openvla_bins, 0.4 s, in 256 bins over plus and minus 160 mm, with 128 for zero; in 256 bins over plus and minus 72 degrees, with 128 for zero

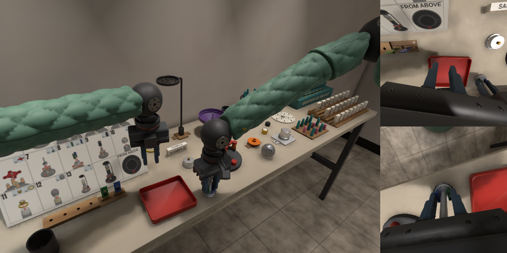R 65 198 730, -3 85 53, -87 24 -43, 30. L -123 104 697, -3 85 53, 96 -13 27, 24. Camera 587, 4 -84 -54

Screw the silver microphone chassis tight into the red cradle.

129 118 123 128 127 127 0 136 126 133 133 134 133 149
